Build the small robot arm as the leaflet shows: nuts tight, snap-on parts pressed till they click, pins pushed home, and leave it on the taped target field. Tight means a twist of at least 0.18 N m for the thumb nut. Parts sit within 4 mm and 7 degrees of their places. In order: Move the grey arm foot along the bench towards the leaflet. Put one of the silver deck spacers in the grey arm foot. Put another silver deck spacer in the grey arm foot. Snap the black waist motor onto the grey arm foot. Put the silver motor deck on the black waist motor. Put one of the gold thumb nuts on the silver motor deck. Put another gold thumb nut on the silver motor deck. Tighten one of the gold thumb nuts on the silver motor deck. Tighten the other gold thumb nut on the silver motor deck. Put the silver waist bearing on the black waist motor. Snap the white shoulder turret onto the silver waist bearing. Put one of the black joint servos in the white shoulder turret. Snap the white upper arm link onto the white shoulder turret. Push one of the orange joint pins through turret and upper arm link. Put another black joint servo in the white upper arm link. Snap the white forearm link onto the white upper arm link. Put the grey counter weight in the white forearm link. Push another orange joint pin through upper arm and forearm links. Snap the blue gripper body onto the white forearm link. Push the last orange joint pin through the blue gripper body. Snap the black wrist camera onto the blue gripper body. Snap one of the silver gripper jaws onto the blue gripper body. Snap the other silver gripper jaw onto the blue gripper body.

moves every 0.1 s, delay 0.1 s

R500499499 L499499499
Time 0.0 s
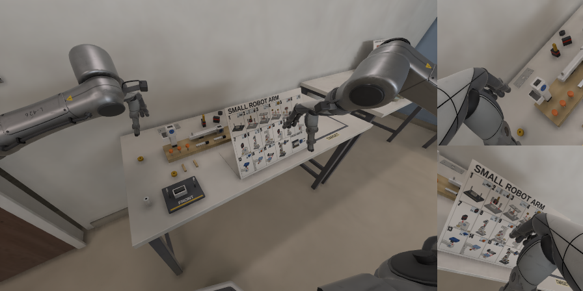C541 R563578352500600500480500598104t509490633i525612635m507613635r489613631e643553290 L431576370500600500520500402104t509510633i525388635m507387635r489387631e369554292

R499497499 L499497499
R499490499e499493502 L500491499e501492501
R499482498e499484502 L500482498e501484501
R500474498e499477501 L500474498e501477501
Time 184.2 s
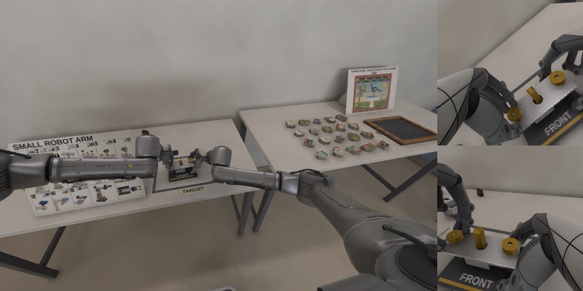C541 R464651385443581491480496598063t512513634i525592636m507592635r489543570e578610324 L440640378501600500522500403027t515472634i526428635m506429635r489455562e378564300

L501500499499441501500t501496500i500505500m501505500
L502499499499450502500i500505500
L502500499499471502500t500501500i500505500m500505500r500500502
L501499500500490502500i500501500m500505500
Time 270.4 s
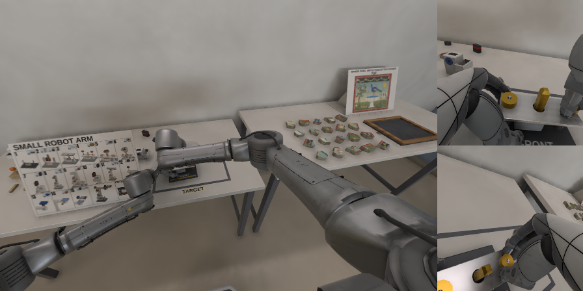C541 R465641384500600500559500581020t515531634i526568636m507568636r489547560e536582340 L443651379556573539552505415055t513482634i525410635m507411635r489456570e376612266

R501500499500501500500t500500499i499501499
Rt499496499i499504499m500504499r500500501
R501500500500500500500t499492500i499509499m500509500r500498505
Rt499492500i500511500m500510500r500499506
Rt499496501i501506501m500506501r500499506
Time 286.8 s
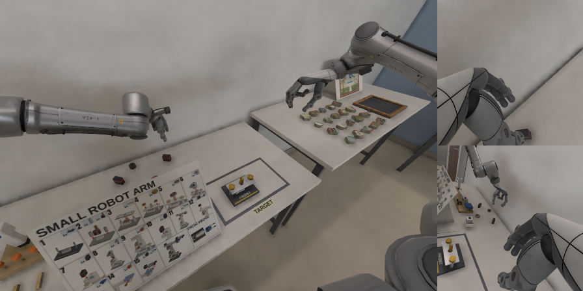C541 R576571390477596485407483531038t514523634i525578635m507577636r489543572e632537308 L438609396515599505527501404053t513484634i525415635m507415635r489456572e384531301

hold
hold
hold
hold
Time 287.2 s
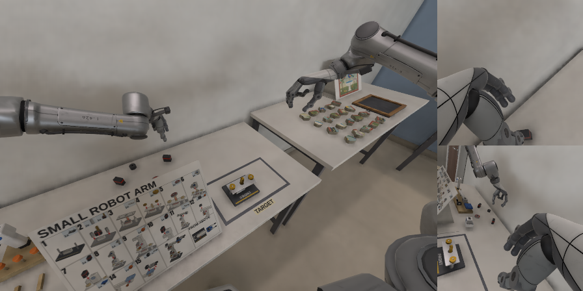C541 R576571391477596486407482531038t514523634i525578635m507577636r489543572e630537308 L437608396515599505527501404053t513484634i525415635m507415635r489456572e382531302

hold
hold
hold
hold
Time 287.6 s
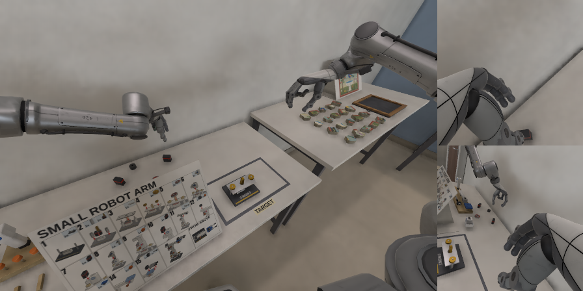C541 R576571390477596485407482531038t514523634i525578635m507577636r489543572e630537308 L437609396515599505527501404053t513484634i525415635m507415635r489456572e382531302

hold
hold
L496504490500502501500
L492509480500504502500
L486515470500506503500
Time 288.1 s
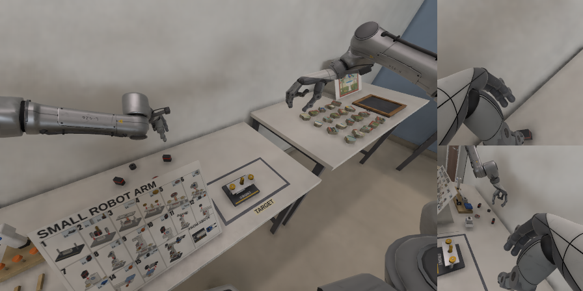C541 R576571390477596485407482531038t514523634i525578635m507577636r489543572e630537308 L437609395514599505526501404053t513484634i525415635m507415635r489456572e381531301

L482519464499507504500
L479522459499508505500e477505479
L479524457499509505500
L482529460499510505500
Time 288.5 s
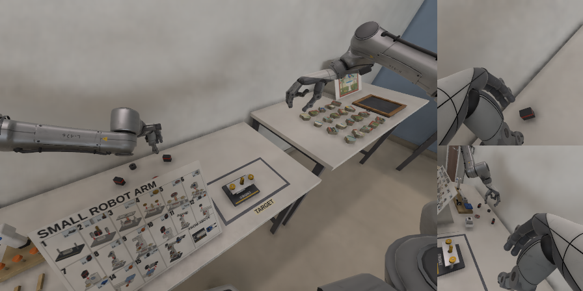C541 R576571391477596485407482531038t514523634i525578635m507577636r489543572e630537308 L430617381509600504517502401053t513484634i525415635m507415635r489456572e372534293

L485535467499509505500
L490538479499507504500
L495538489500506503500
L498532495e501521504
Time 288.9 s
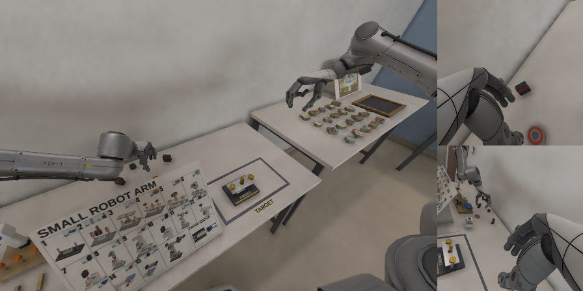C541 R576571391477596486407482531038t514523634i525578635m507577636r489543572e630537309 L424630368502600502505502400053t513484634i525415635m507415635r489456572e365541287

L499524497500501501500
L500512499
L500504499
hold
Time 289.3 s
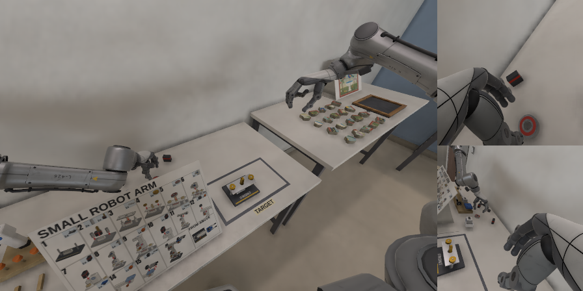C541 R576572391477596485407482531038t514523634i525578635m507577636r489543572e630537308 L423641367500600502502502400053t513484634i525415635m507415635r489456572e365548288

hold
hold
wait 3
L499509498
L499520497
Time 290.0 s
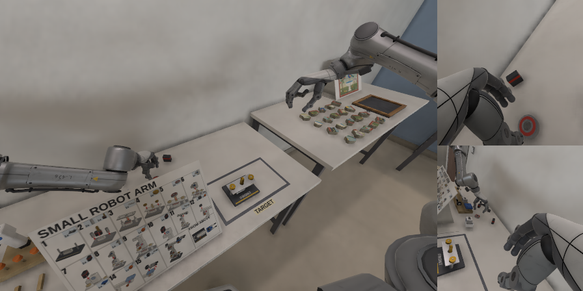C541 R576571391477596485407482531038t514523634i525578635m507577636r489543572e630537309 L423641367500600502502502400053t513484634i525415635m507415635r489456572e365548288

L500528497
L500527499
L500523499
L499517499e503513502
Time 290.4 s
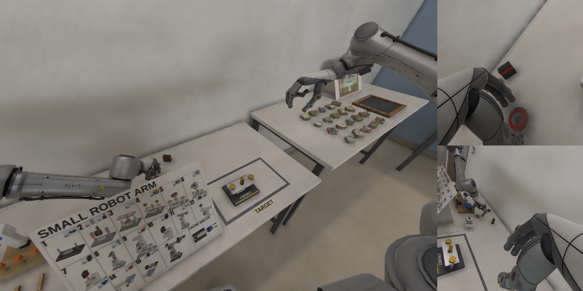C541 R576571391477596485407482531038t514523634i525578635m507577636r489543572e630537309 L423652367500600502502502400053t513484634i525415635m507415635r489456572e366556288

L499509499
hold
Lt501496500i500503500m500504500
Lt501495500i500505500m500505500
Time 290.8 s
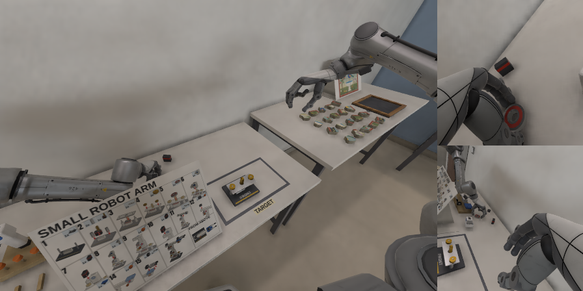C541 R576571391477596486407482531038t514523634i525578635m507577636r489543572e630537309 L423655367500600502502502400053t513484634i525415635m507415635r489456572e367559289

Li500505500m500505500
Li500505500m500505500
Lt501495500i500505500m500505500
Li500505500m500505500
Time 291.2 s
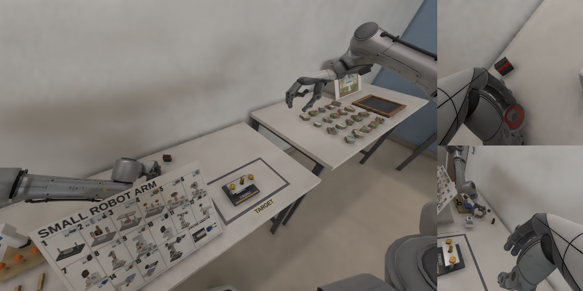C541 R576571391477596486407482531038t514523634i525578635m507577636r489543572e630537309 L423655367500600501502502400046t513484634i525421635m507422635r489456572e367559289

Lt500499500i500505500m500505500
Li500505500m500505500
Li500505500m500505500
Li500505500m500506500
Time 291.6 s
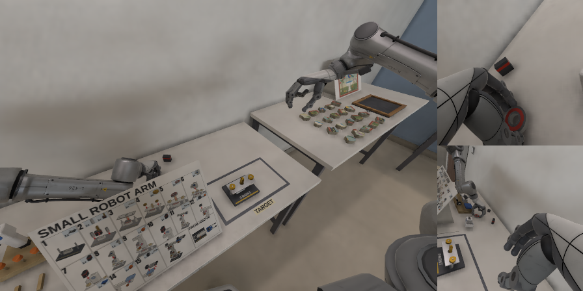C541 R576571391477596485407482531038t514523634i525578635m507577636r489543572e630537309 L423655367500600502502502400041t513484634i525427636m507427636r489456572e367559289

Lt501494499i500501499m500501499
L499502498501501500500t501487499i499503499m500503498r500500497
Lt502481497i499505498m500505497
Lt502481497i499507498m500507497r500500497
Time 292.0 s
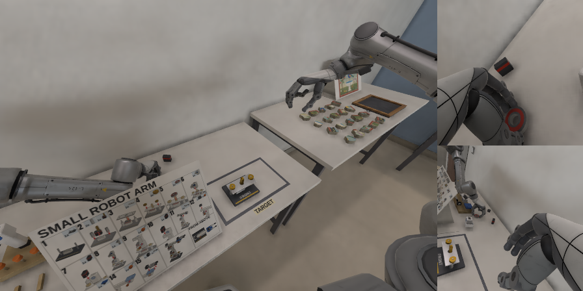C541 R576571391477596486407482531038t514523634i525578635m507577636r489543572e630537309 L423655367500600502501502400039t513484634i525428635m507429635r489456570e367559289

Lt501481497i499508498r500500497
Lt501482497r500500497
Lt501482497m500507498r500500497
Lt501482497r500500497
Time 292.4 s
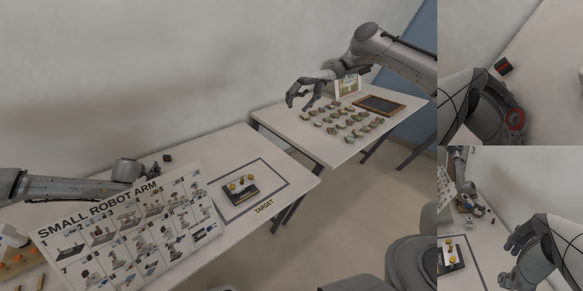C541 R576571391477596485407482531038t514523634i525578635m507577636r489543572e630537309 L423655367500600502501502400037t513483634i525429635m507429635r489456566e367559289

L499499499501499500500t501482497r500499497
L499494499t501482497r500499497
L500488500t501482497r500499497
L500481500t501487499i499506499m500505498
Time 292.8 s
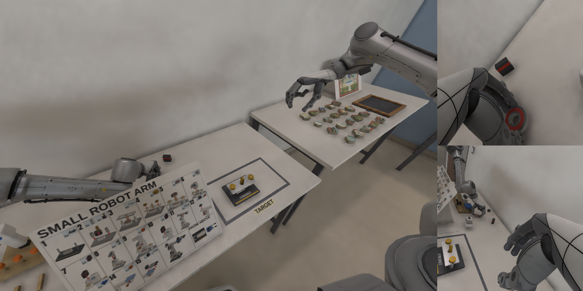C541 R576571391477596485407482531038t514523634i525578635m507577636r489543572e630537309 L423654367500600502502502400037t513482634i525428635m507429635r489455563e367559288

L500479499t501487499r500499498
L499480498t501486498i499507498m499506498
L499485499t501485498i499508498m499507498r499499499
Lt501483497m499508497
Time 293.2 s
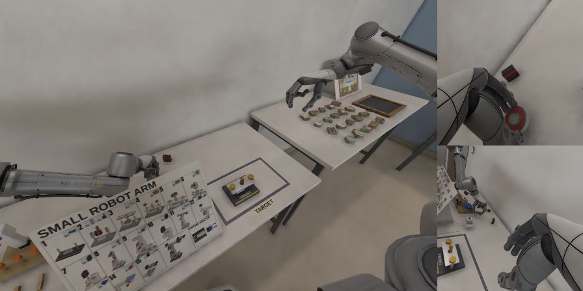C541 R576571391477596486407482531038t514523634i525578635m507577636r489543572e630537309 L423646367500600503502503400037t513482634i525428636m507429635r489454560e365554288

Lt501482497i499509498m500508497
Lt501482497
Lt501483497
L500502499t501483497e504499505
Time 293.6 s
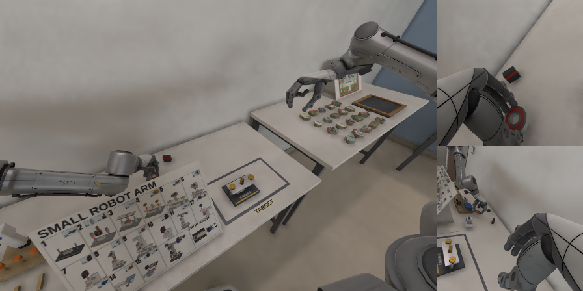C541 R576571391477596485407482531038t514523634i525578635m507577636r489543572e630537309 L423646367500600502502502400037t513482634i526428636m507429635r488454560e365553287

L500507499t501483497e503502503
L500511499t501483497
L499514498t501483497
L499512499t501483497
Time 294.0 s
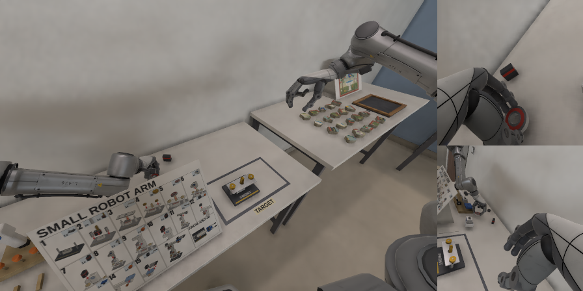C541 R576571391477596485407482531038t514523634i525578635m507577636r489543572e630537309 L423648367500600502502502400037t513482634i526428636m507429635r488454560e366553288

L499512498t501483497
L500509499t500491499i499505499m500504499
L500504499t500500501i500501500m500501500
Lt500501500i500499500m500499500
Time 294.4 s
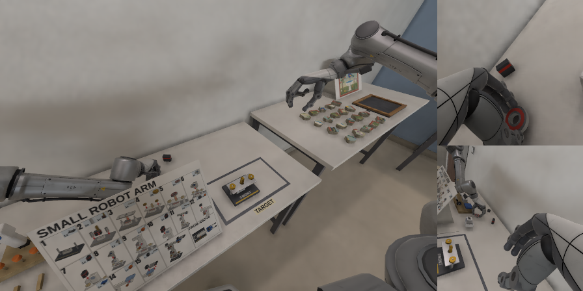C541 R576571391477596485407482531038t514523634i525578635m507577636r489543572e630537309 L423653367500600502502502400038t513482634i526428636m507429636r488454560e366557289

hold
Lt500500499i500498500m500499500
Lm500498500
Lt499504500i500495500m500494500r500500501
Lt499506500i500489500m500488500r500502505
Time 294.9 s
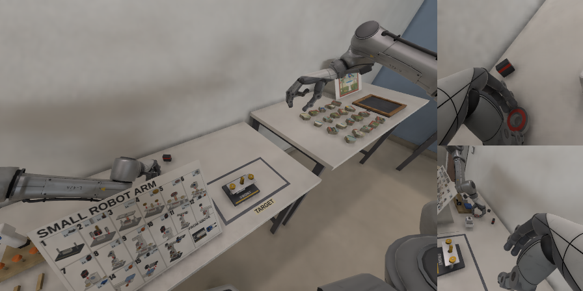C541 R576571391477596485407482531038t514523634i525578635m507577636r489543572e630537309 L423653367500600502502502400041t513484634i526426636m507428635r488454560e366558289

Lt499504500i500489500m500489500r501503507
Lt500501500r501503507
Lt500498500m500497500r501501506
Lt501497500r500500504
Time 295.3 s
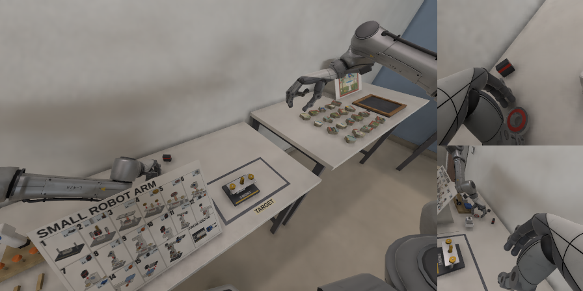C541 R576571391477596485407482531038t514523634i525578635m507577636r489543572e630537309 L423653367500600502502502400057t512489634i526415636m507416635r489457567e366558289

Lt501496500
L499499499500501500500
Lr500500501
hold
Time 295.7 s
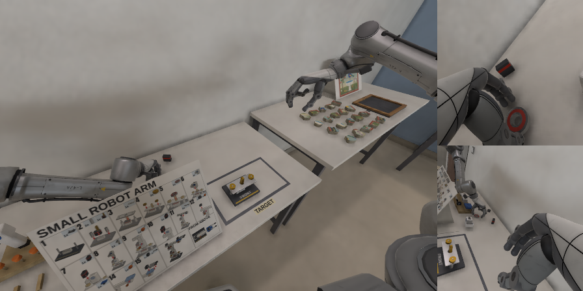C541 R576571391477596485407482531038t514523634i525578635m507577636r489543572e630537309 L423653367500600502501502400054t513485634i526414636m507415635r489457571e366558289

L499501498
L499503498
L499504498
L499504499
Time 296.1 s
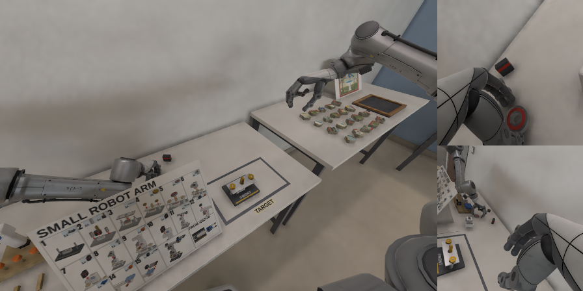C541 R576571391477596485407482531038t514523634i525578635m507577636r489543572e630537309 L423654367500600502501502400053t513484634i526414636m507415635r489457571e366558288

L499503499
L499503499500499500500
hold
hold
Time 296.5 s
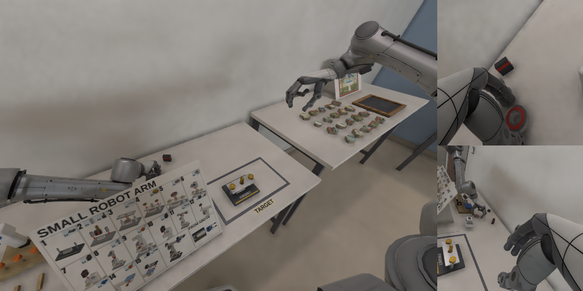C541 R576571391477596486407482531038t514523634i525578635m507577636r489543572e630537309 L423655367500600502502502400054t513484634i526414636m507415635r489457571e366559289

hold
L500500497
L501498496t500499501
L501498496
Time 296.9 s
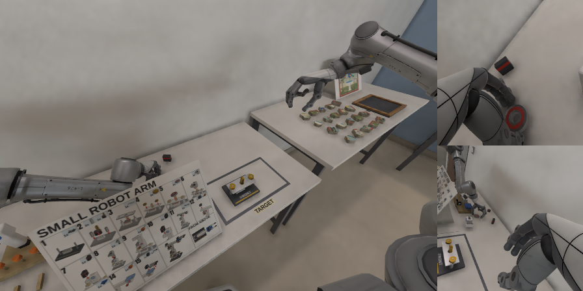C541 R576571391477596485407482531038t514523634i525578635m507577636r489543572e630537309 L423654366500600501502501400053t513484634i526414636m507415635r489457571e366559289

L501499496
L501501497
L501503498
hold
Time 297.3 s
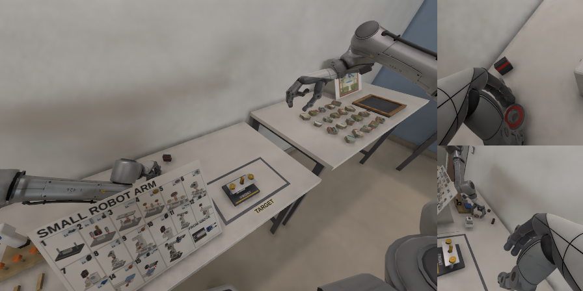C541 R576571391477596486407482531038t514523634i525578635m507577636r489543572e630537309 L424654366499600502502502400053t513483635i526414636m507415635r489457571e366559288

Lt500501500
Lt500501500
Lt500501499
L500503498501500499500
L500501498501500498500
L499499498502500496500
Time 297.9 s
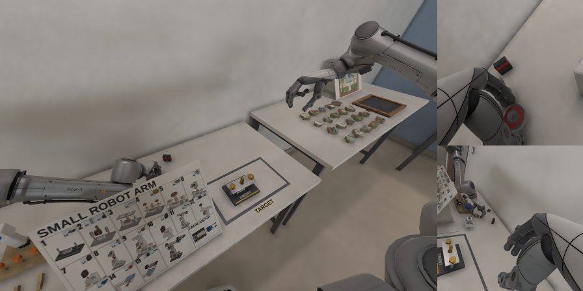C541 R576571391477596485407482531038t514523634i525578635m507577636r489543572e630537309 L424654366500600502502502400053t513484634i526414636m507415635r489457571e366559288

L499500499502500496500
L498501499502500496500t500499501i500502500m500502500
L498502499501500497500t501496501i500506500m500505500
Lm500505500
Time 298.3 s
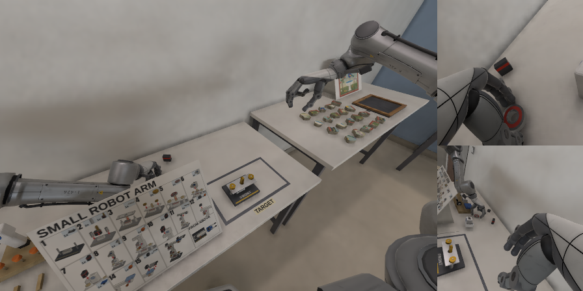C541 R576571391477596485407482531038t514523634i525578635m507577636r489543572e630537309 L424654365505600503502503400053t513484634i526415636m507415635r489457571e364561286

Lt501495500i500506500m500505500
Lt501495500i500507500m500505500
Li500507500m500505500
Li500507500m500505500
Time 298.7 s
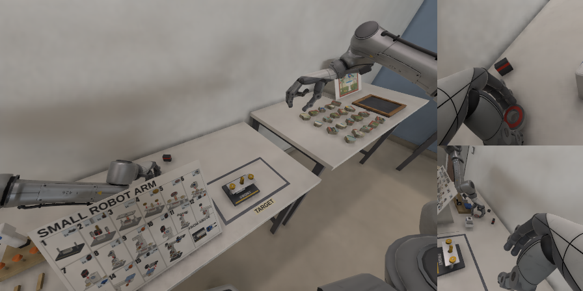C541 R576571391477596485407482531038t514523634i525578635m507577636r489543572e630537309 L424654366506600503502503400045t513483634i526422636m507421636r489457571e364561286

Lt501494500i500508500m500505500
Lt500498500i500502500m500505500
Lt500497500i499504499m500501500
Lt501491499i499505498m500502499r500500499
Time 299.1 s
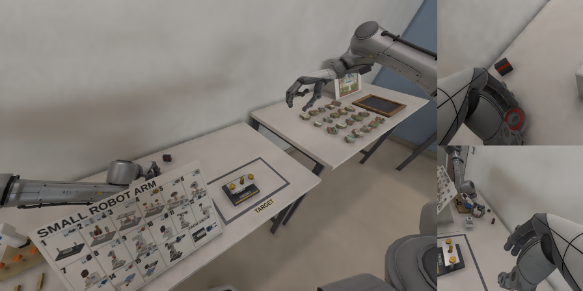C541 R576571391477596485407482531038t514523634i525578635m507577636r489543572e630537309 L424654366506600503502503400040t513483635i526428637m507427636r489457571e364561286

Lt501486498i499508498m500504498r500500497
Lt502483498i499509498m500505498
Lt501484497r500500497
Lt501483497m500505498r500500497
Lt501483497r500500497
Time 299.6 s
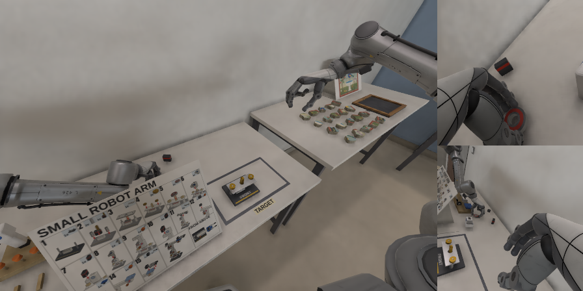C541 R576571391477596486407482531038t514523634i525578635m507577636r489543572e630537309 L424654365506600503502503400038t513483634i526429636m507428635r489457568e364561286

Lt501483498r500500497
Lt501483498r500499497
L499497499t501483498r500499497
L499491499t501483498r500499497e500493501
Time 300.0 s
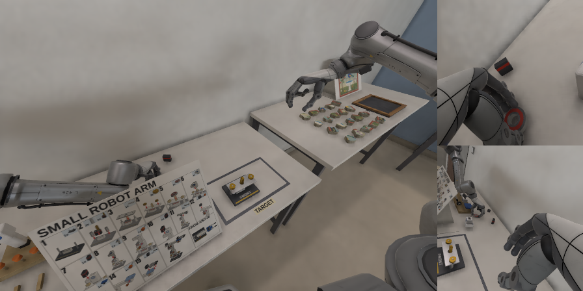C541 R576571391477596486407482531038t514523634i525578635m507577636r489543572e630537309 L424654365506600503502503400038t513482634i526429636m507428635r489456564e364561286

L500484500t501484497i498509497r500499498e499488500
L500480500t501486498i498509498r500499498e500484502
L500479499t501487498i499508498m500504499r500499499
L499482499t501486498r500498499
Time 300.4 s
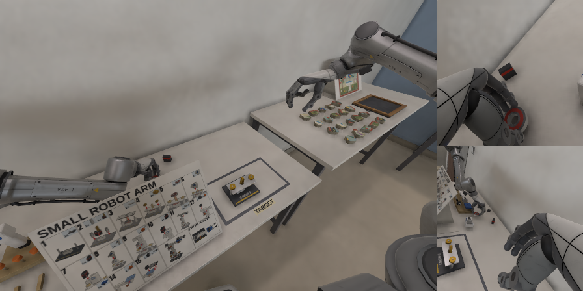C541 R576571391477596485407482531038t514523634i525578635m507577636r489543572e630537309 L424648365506600504502504400038t513482634i526428636m507427635r489455561e364556285

L500488499t501484498i499509498m500505499
Lt501484497i498510497
Lt501484497
L499499499t501484498m499506498
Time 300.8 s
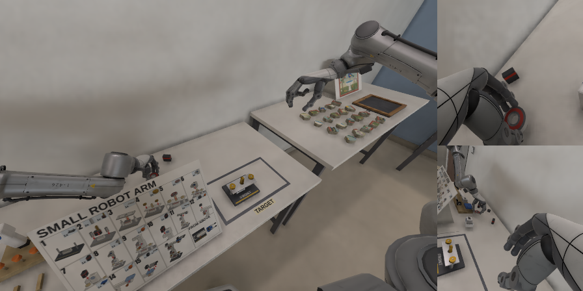C541 R576571391477596485407482531038t514523634i525578635m507577636r489543572e630537309 L424644365506600504502504400038t513482634i527428636m507427636r489453560e363552285

L500497499t501484498
L502488501t501484498
L507478505t501484497
L517470512500499500500t501484497
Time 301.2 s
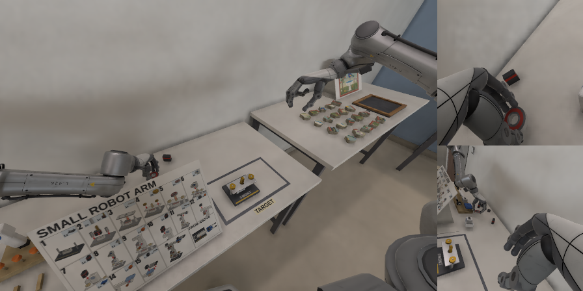C541 R576571391477596485407482531038t514523634i525578635m507577636r489543572e630537309 L425642366506600504502504400038t513482634i526429636m506428635r489453560e363551285

L528468519500498500500t501484497
L536467525500498500500t501484497e529479531
L538468527500498500500t501484498e534479533
L540468527500498500500t501484498e535480531
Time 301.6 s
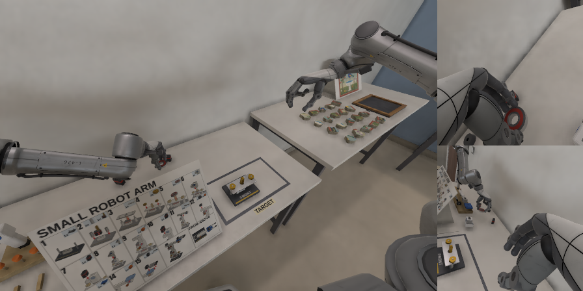C541 R576571391477596485407482531038t514523634i525578635m507577636r489543572e630537309 L436630375506600504504503400037t513482634i526429636m506428635r489453560e370544292

L543470523501498500500t501484498e536484529
L546472517501498500500t501484497
L550475510500498500500t501484497
L553480501500498500500t501484497e538491523
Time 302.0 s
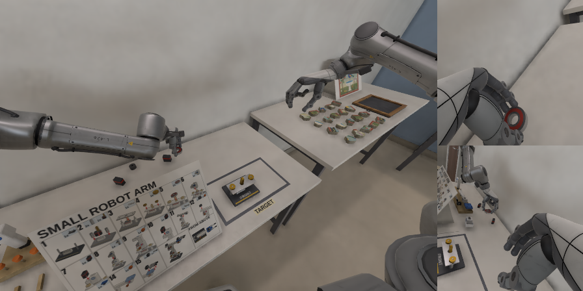C541 R576571391477596485407482531038t514523634i525578635m507577636r489543572e630537308 L454619383506600504507503400037t513482634i526429636m506428635r489453560e384537304

L555483494501498500500t501484497e541491522
L554487486501498500500t501484498
L553490481500498500500t501484498
L552494476500498500500t501484498
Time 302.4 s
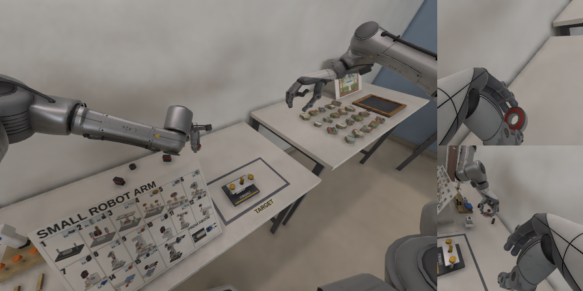C541 R576571390477596485407482531038t514523634i525578635m507577636r489543572e630537308 L477612381506600504510504401038t513482634i526429636m506428635r489453560e399533312

L551497473500498500500t501484497e541500515
L550499471500498500500t501484497e541499513
L550500470500498500500t501484497e544502512
L549502470500498500500t500484497e546506511
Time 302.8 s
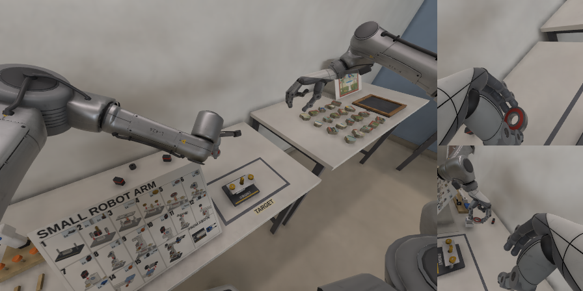C541 R576571390477596485407482531038t514523634i525578635m507577636r489543572e630537308 L498612370506600505513504401037t513482634i526429636m506428635r489453560e414532318

L548505470500498500500t500484498e546507509
L546509471500498500500t500484498e547510507
L542515473500498500500t500484498m501505498e544515505
L530521481t500484497e535518503
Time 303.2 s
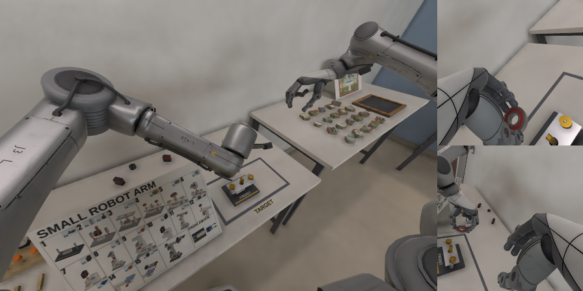C541 R576571391477596485407482531038t514523634i525578635m507577636r489543572e629537309 L517615359506600505516504401038t513482634i526429636m506428635r489453560e432534322

L517526488t500484497
L506525495t500484497
L501520498t500484498
L499511498t500484498
